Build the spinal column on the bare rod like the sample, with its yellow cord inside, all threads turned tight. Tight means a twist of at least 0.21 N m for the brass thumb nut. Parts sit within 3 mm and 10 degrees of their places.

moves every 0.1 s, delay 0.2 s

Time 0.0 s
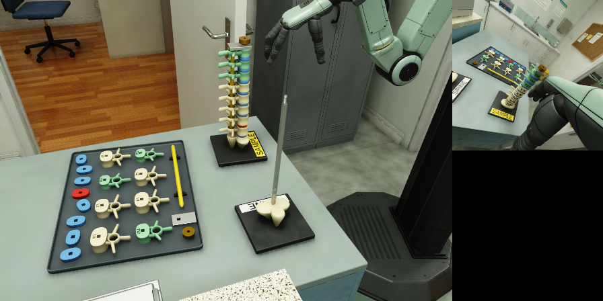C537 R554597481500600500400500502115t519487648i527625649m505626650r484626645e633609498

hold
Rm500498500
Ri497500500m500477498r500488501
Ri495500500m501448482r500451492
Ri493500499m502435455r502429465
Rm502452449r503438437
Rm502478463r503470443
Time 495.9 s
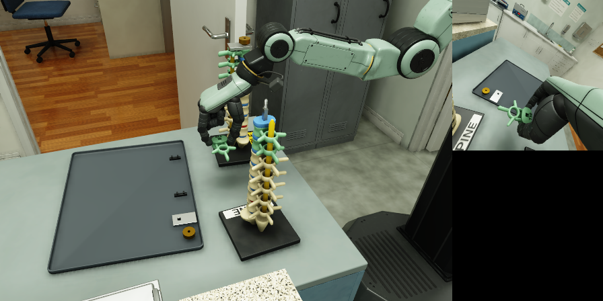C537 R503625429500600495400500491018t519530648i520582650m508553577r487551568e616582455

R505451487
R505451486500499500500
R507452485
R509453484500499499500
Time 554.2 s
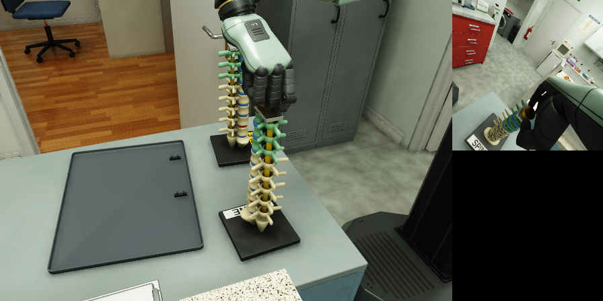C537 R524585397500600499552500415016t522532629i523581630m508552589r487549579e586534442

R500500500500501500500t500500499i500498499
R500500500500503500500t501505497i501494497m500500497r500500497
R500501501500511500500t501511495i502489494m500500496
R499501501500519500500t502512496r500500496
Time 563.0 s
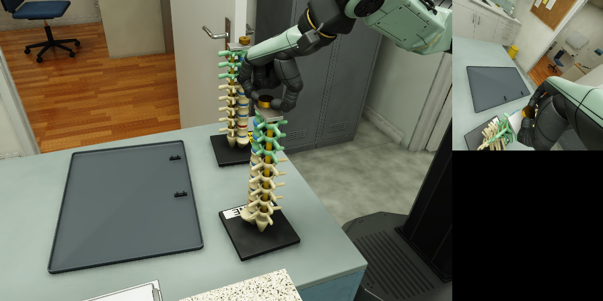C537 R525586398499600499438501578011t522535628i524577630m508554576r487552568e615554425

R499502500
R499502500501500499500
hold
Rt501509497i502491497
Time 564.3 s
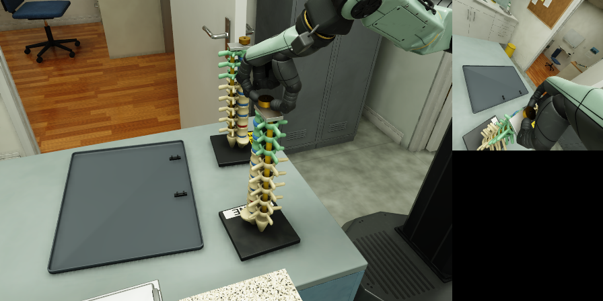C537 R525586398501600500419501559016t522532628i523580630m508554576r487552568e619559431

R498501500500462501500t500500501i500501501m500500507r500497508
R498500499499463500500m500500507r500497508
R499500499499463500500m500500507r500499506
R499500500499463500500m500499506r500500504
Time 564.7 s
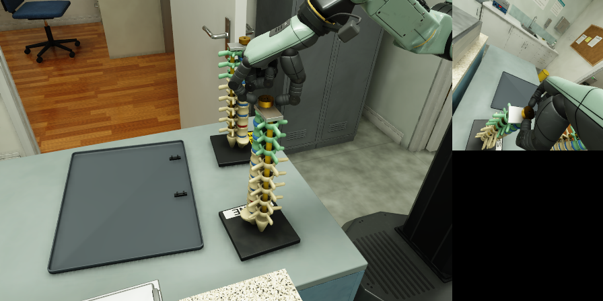C537 R525585398500600500400500510018t522530628i523582630m508553580r487550572e623564438

R499500501499463500500m500499505r500500503
R499500500499463500500
R499500499499463500500
R499500499499463500500m500500501
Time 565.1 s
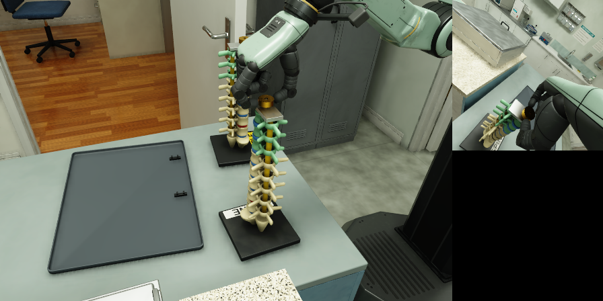C537 R524585398500600501415500448017t522530629i523582630m508552588r487549579e619564446

R499499499499462500500
R499500500500460499500
R499500500500460499500
R500499499499460499500
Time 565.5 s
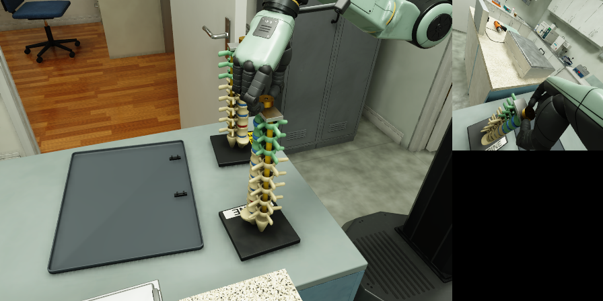C537 R524585397499600500458500409017t522530629i523582630m508552590r487548579e608557448

R500499498500460499500
R500499499500464500500
R501499499500468500500
R501499499500469500500
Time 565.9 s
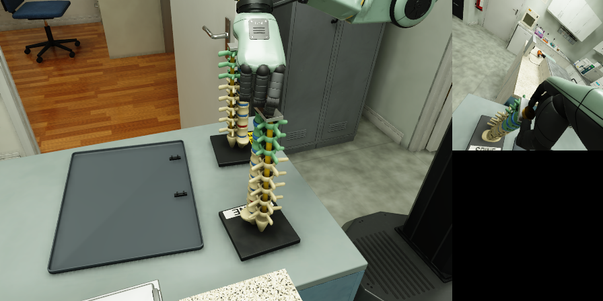C537 R524586397499600500511500401017t522530629i523582630m508552590r487548579e597547446

R500499500500479499500
R500499500500492499500
hold
hold
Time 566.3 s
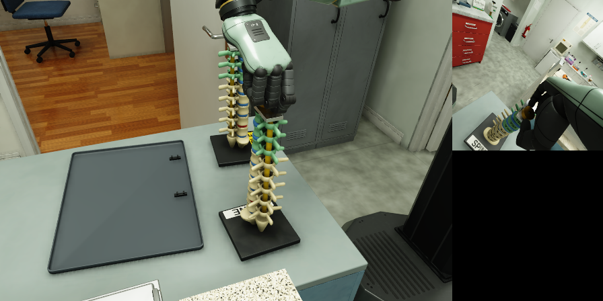C537 R524585397500600500552500414017t522530629i523582630m508552590r487548579e587534442

Rt500501500
R500501500t500504500i500496500
Rt500505500i500495500
R500500500500501500500
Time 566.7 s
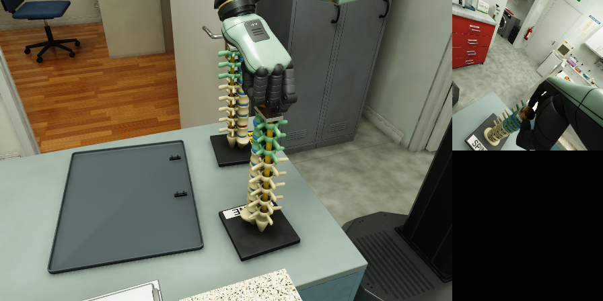C537 R524585397500600500553500415017t522531629i523582630m508552590r487548579e586533442

R500500500t500498500i500500501
R500500500500503500500t501503498i501496498m500500498r500500499
R500501500500511500500t501508496i502491496m500500496r500500496
R500501500500519500500t501513495i502488494
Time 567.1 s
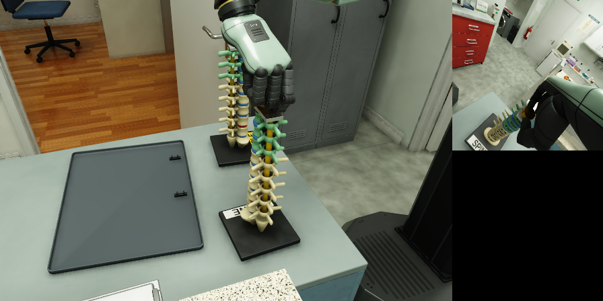C537 R524585397500600500551500414014t522533629i523579631m508552590r487548579e587534443

R500501501500527500500m500500496r500500496
R500501501500533500500t501513496i502488496m500500496r500500497
R500501501500536500500m500500496r500500497
R500501501500538500500m500500496r500501497
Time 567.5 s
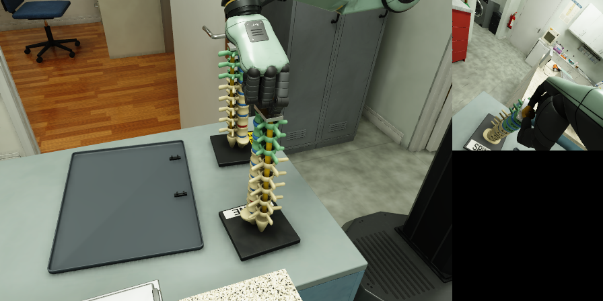C537 R524586397500600500526500404011t522535628i524577629m508552585r487549575e593543445

R500502501500539500500i502488495m500500496r500501497
R501503501500539500500
R501503501501539500500m500500497r500501497
R501503500501537500500
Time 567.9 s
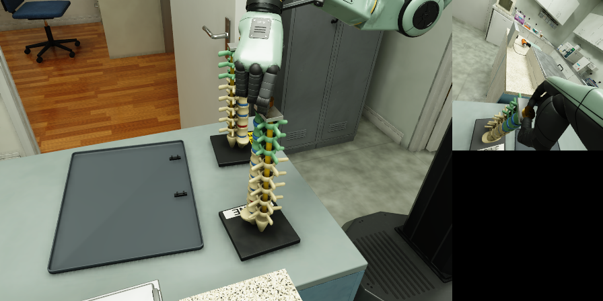C537 R524586397501600499469500405010t522535628i524577630m508552580r487549571e607556448

R501503500501537500500m500501498r500501498
R501503500501537500500
R501503500501537500500t502512495m500502498r500501499
R501503500501537500500
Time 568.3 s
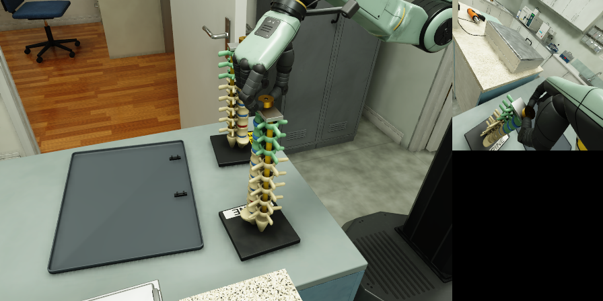C537 R524586398501600499422500438010t522535628i524577630m508553577r487550569e618564447

R501503500502537500500
R501503500502537500500
R501503499501538500500
R500503499501539499500
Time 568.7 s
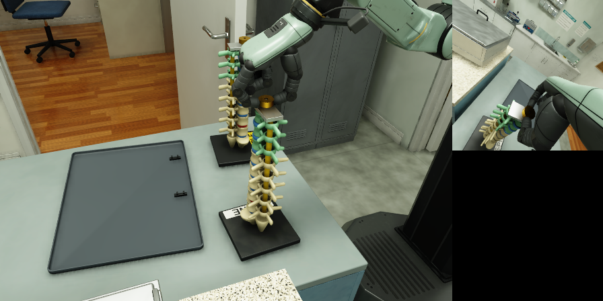C537 R525586398500600499400500490011t522535628i524577630m508555575r487551568e623565441

R500503499501540499500
R500503499502541499500
R500503499502541498500
R500502499501535499500
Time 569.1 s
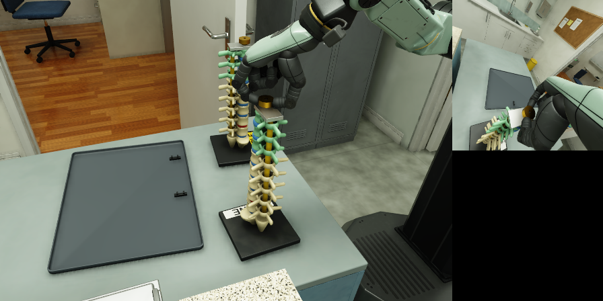C537 R525586398499600498416501555011t522535628i524577630m508555575r487551568e618558429

R500502500501519499500
hold
hold
R499501500t502510497i501490496
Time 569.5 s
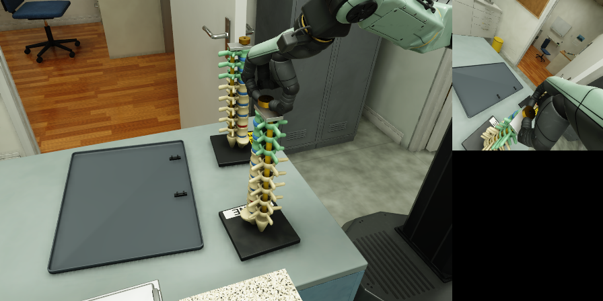C537 R525586398499600499445501583011t522535628i524577630m508555575r487551568e613552424

R499500500501499499500t500504499i500496499
R499499500500498499500t499500500i500499500
R500499500500496499500t500500499i501500500
R499499501500482499500t500499499i501500499
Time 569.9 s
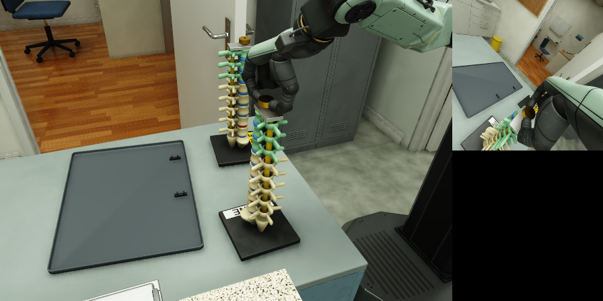C537 R525586398500600499444500583012t522535629i524577630m508555575r487551568e613552424

R499500501500467500500t500499499i500501499
R500499501500461501500t500497500i500502499
R500499501500460500500t500496500i500503500
R499500501500460500500i500503500
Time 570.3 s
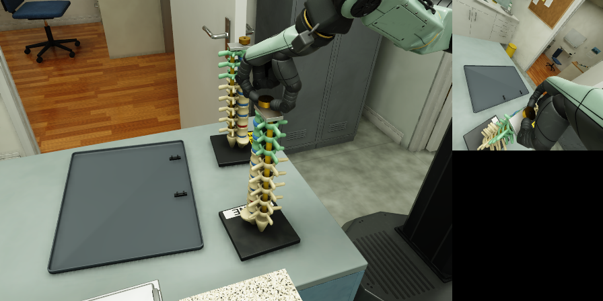C537 R525586397501600499424501565014t522533628i524578630m508555575r487551568e617557428

R498501500499461501500t500499500
R498501500499462501500t500501500i499501500m500499505r500498504
R499500500499463500500m500499507r500497507
R500500500499463500500m500500507r500498509
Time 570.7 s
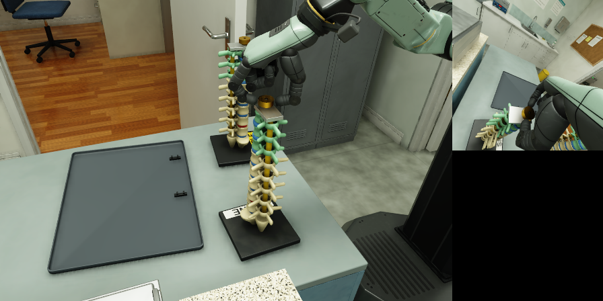C537 R524585398500600500400500502019t522530628i524582630m508555575r487551568e623565440

R499499500499463500500m500500507r500499507
R499500500500463500500m500500506r500500505
R498500499499463500500m500499505
R499500499499463500500m500499504
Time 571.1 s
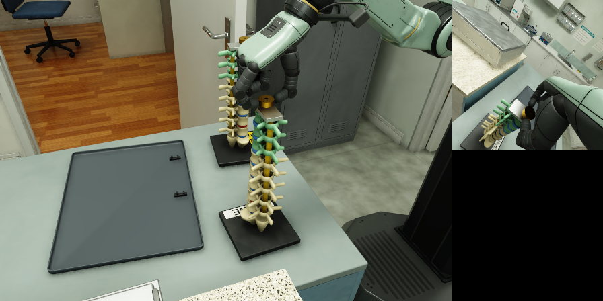C537 R524585398500600500415500448018t522531628i523582630m508554585r487548577e619564446

R499499500499462500500r500500501
R499500500500460499500
R499500499500460499500
R500500499499460499500
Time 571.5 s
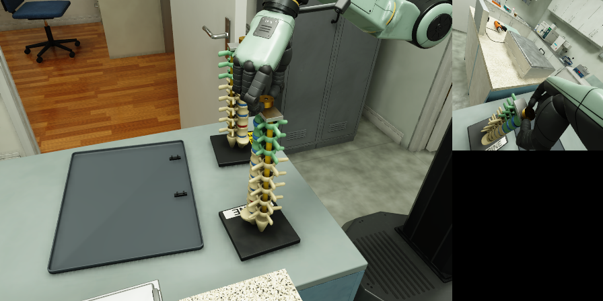C537 R524585397499600500457500410017t522531628i523582630m508552589r487548579e608557448

R500499499499460500500
R500499499500464500500
R501499499500468499500
R501499499500469500500
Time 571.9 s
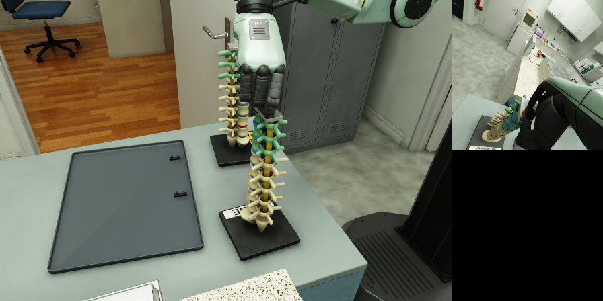C537 R524586397499600500511500401017t522531628i523582630m508552590r487548580e597548447

R500499500500479500500
R500499500500492500500
hold
hold
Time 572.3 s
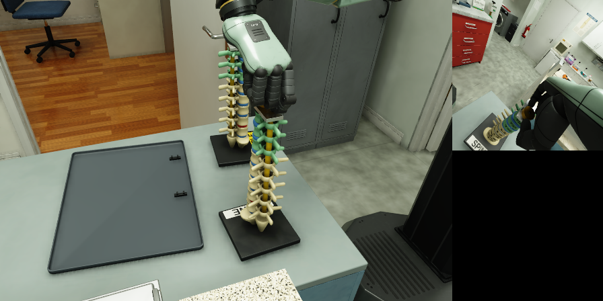C537 R524585396500600499552500415017t522531628i523582630m508552590r487548580e587534442

hold
R500501499t500504501i500497501
Ri500496501
R500500500500501500500t500504500i500496500
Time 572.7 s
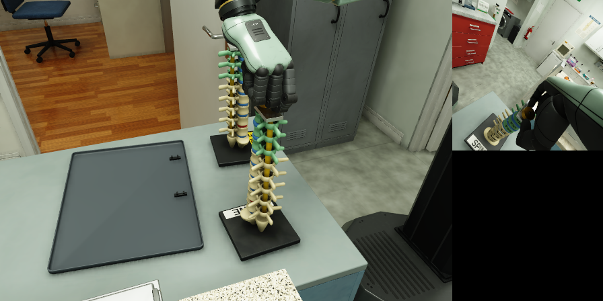C537 R524585397499600499553500415017t522531628i523582630m508552590r487548580e587534442

Rt500498500i500495500
R500500500500503500500t500500499i500497499
R500501500500511500500t501506497i501493497m500500497r500500497
R500501501500519500500t501510496i501492496m500499496r500500496
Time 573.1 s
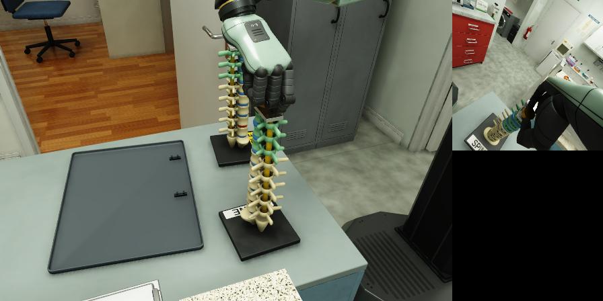C537 R524585396500600499551500414014t522532629i523578631m508552590r487548580e587535443

R500501501500527500500t501508497i501494497
R500501501500533500500t501508497i501493497m500500496r500500497
R500501501500536500500t501509497i501492496m500500496r500500497
R501501501500538500500t501510497i502490496m500500496r500500497
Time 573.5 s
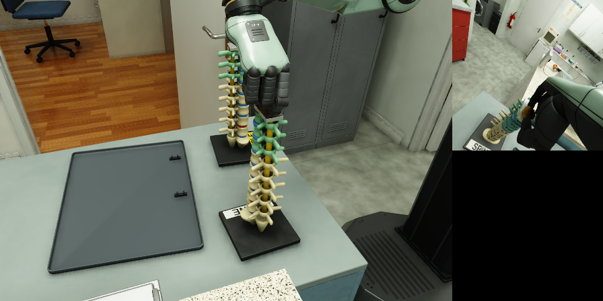C537 R524586397500600500526500403011t522534628i523577630m508552586r487549576e593543445

R501502501500539500500t501511496i502489495m500500496r500501497
R501502501500539500500m500500496r500501497
R501502501500538500500m500500496r500501497
R501502500500537500500m500501497r500501497
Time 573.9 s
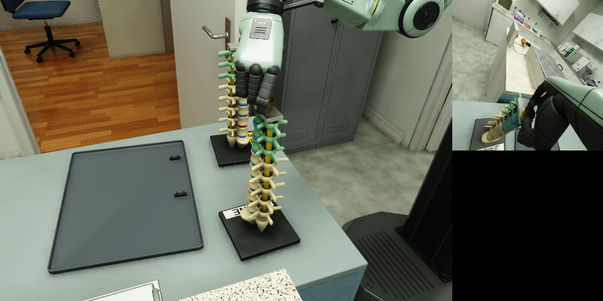C537 R524586397500600500462500408010t522535628i524577630m508552581r487549572e610559448

R501503500500537500500
R501503500501536500500
R501502500501535500500t502510496m500501498r500501498
R501502500501536500500
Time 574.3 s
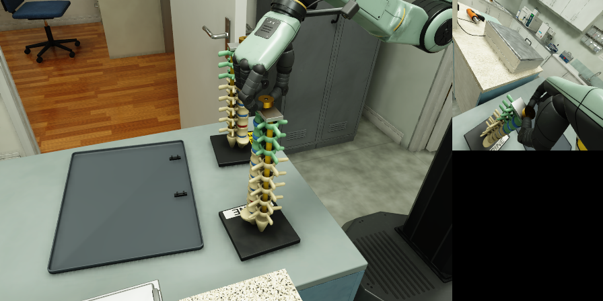C537 R524586398500600498422499438011t522535628i524577630m508553577r487550569e619564447

R501502500501537500500
R501502499501537500500
R501502499502537499500
R501502499502538499500
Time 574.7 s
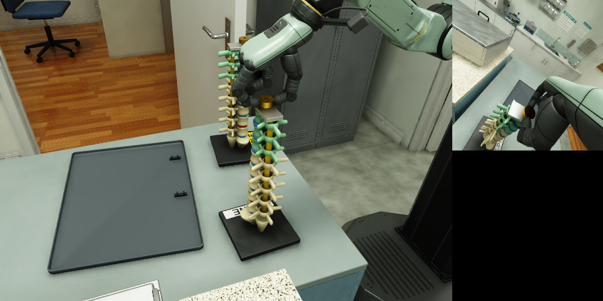C537 R525586398500600498400500496011t523535628i524577630m508554575r487551567e624565440

R501502499501538499500
R501502499501539499500
R500502499502541499500
R500502499502537499500
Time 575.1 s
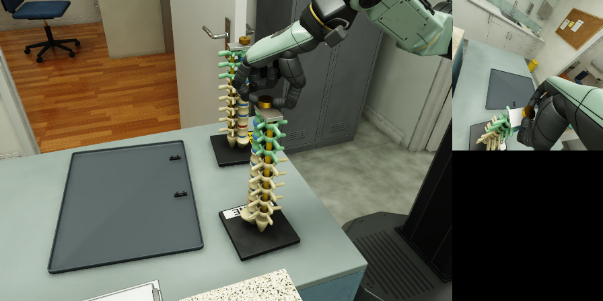C537 R525586398499600498415501552011t523535628i524577629m508554575r487551567e619559430

R500502499501522499500
hold
hold
R500501500t501509497
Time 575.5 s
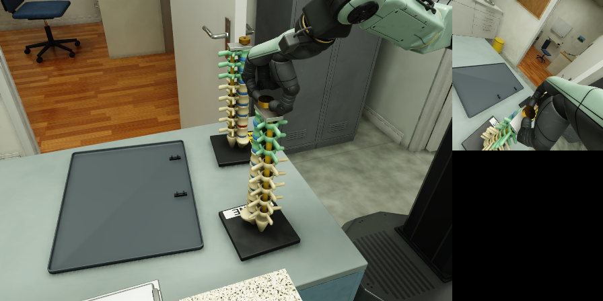C537 R525586398499600499444500583011t523535628i524577629m508554575r487551567e614553424

Rt500504498i501495498
R499500499501499499500t499500500i500499500
R499498500t500499500i500501500
R499498500500496499500
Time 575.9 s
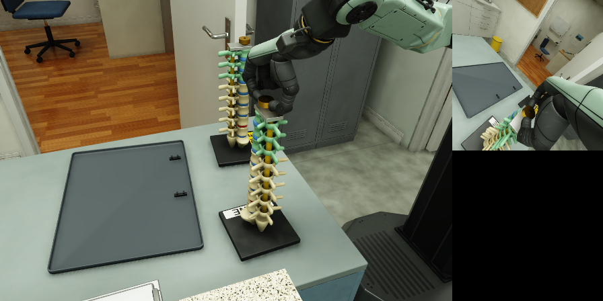C537 R525586398499600499444500583011t523535628i523577629m508554575r487551567e613553424

R499499500500481499500t500499499i500500499
R499499501500466500500t500498499i500501499
R500499502500460501500t500497500i500502500
R500499502500459501500t500497500
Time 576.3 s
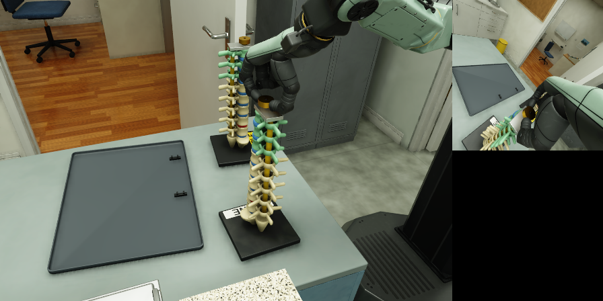C537 R525586397500600499434501575013t523534628i523579630m508554575r487551567e615555426

R500500501499460500500t500499500
R499501500499462500500
R498501500500463500500t500501500
R498500500500463500500i500501500m500499506r500498505
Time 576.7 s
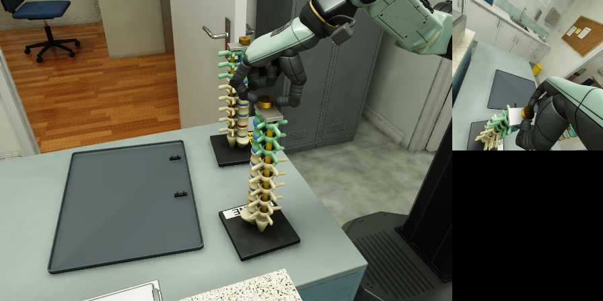C537 R525585398500600500403500522017t523530628i523581630m508554575r487551567e622563436

R499500500499463500500t500500501m500499507r500497508
R499500500499463500500i500501501m500501509r500497508
R499500500499463500500m500500507r500499507
R499500499499463500500m500500506r500500505
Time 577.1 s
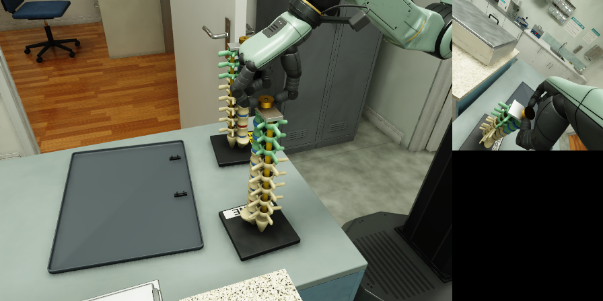C537 R524585398500600501406500466016t523531628i523581630m508553580r487549571e622565443

R499500499499463500500m500499505
R499499499499462499500
R500500500500460499500r500500501
R499500499500460499500
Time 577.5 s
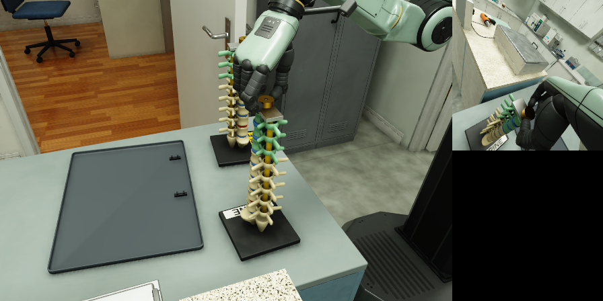C537 R524585397499600500439500420017t523531629i523582631m508553588r487548579e615562447

R499500499499460499500i499500500
R500499499499461499500
R500499499500465500500
R501499499500468500500
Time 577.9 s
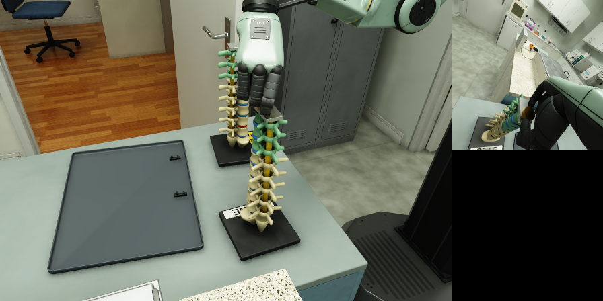C537 R524586397499600500497500400017t523531629i523582631m508553590r487548580e600551447

R501499499500470500500
R501499500500480500500
R500499500500492500500
hold
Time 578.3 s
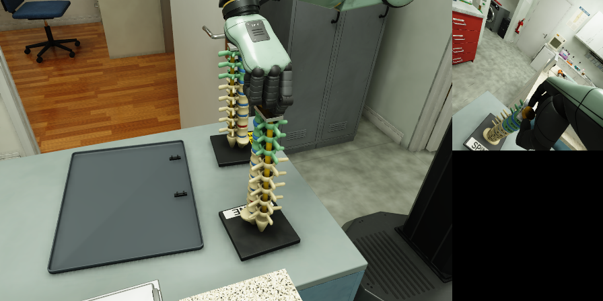C537 R524585396499600499550500413017t523531629i523582631m508553590r487548580e587535443

hold
Rt499501500i500499500
R500501499501501500500t500505500i501495500
hold
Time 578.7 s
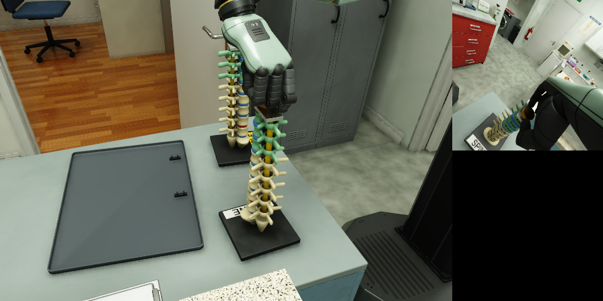C537 R524585397499600499553500415017t523531629i523582631m508553590r487548580e586534442

R500500500500501500500t500501500i501495500
Rt500499500i500499500
R501501500500503500500t500504498i500495497m500500498r500500498
R500501500500511500500t501509496i501491495m500499496r500500496
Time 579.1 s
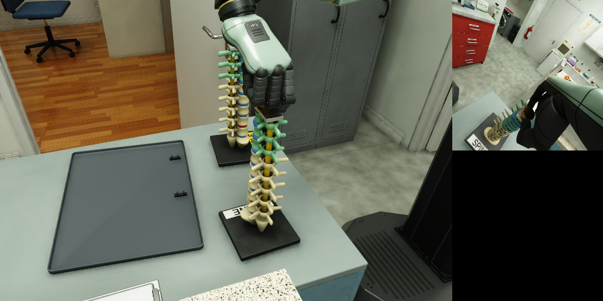C537 R524585396499600500552500414013t522533629i524578631m508553590r487548580e587534442

R500501501500519500500t501507497i501494497
R500501501499527500500i501494498m500500496r500500496
R500501501499533500500t501507498i501493498m500500496r500500497
R501501501500536500500t501508498i502492497m500500496r500500497
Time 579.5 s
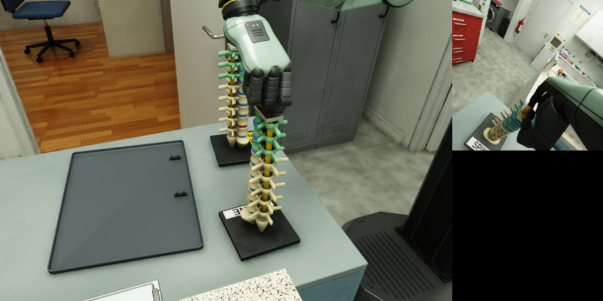C537 R524586397499600500538500407011t522534628i524577630m508552586r487548576e590540444

R501502501500538499500t501509497i502490496m500500496r500501497
R501502501500539500500t501510496i502489495m500500496r500501497
R501502501500539500500t501511496m500500496r500501497
R501503500500538500500m500500497r500501497
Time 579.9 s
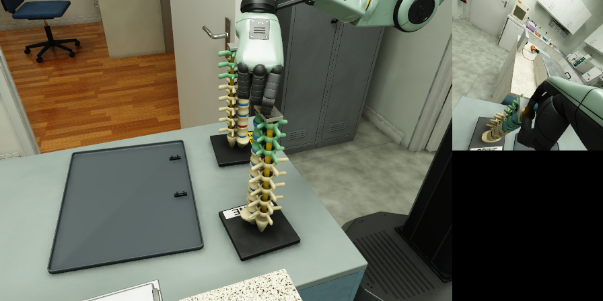C537 R524586397500600499484500401011t522535628i524577630m508552582r487548573e603554448

R501503500500538500500i502489495m500501497
R501503500500537500500
R501503500501536500500t502510496m500502499r500502499
R501503500501536500500
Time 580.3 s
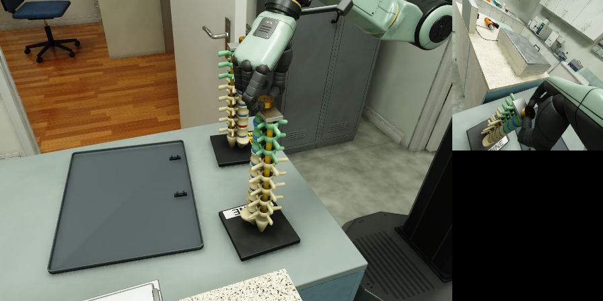C537 R524586398501600499431499427010t522535628i524577630m508552577r487550569e616563447

R501503500501536500500
R501503500501537500500
R501503500501537500500
R501502499501537499500
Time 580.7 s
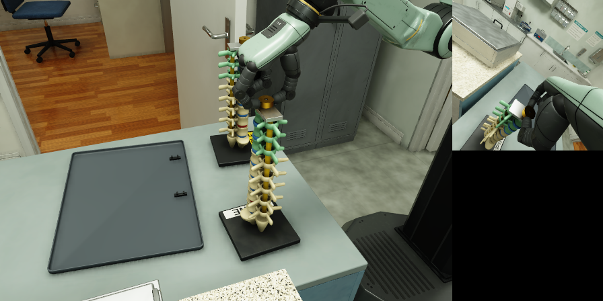C537 R525586398500600498402500482011t522535628i524577629m508554576r487552568e624566442

R501502499502538499500
R501503499502539499500
R501502499501540499500
R501502499501541499500
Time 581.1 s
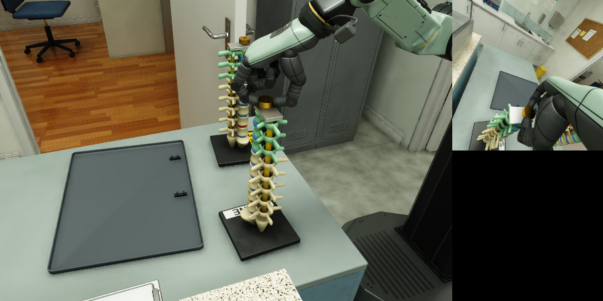C537 R525586398500600498405500531011t522535628i524577629m508554576r487552568e622563435

R501502499501538499500
R500502500501522499500
R500502500501507499500
hold
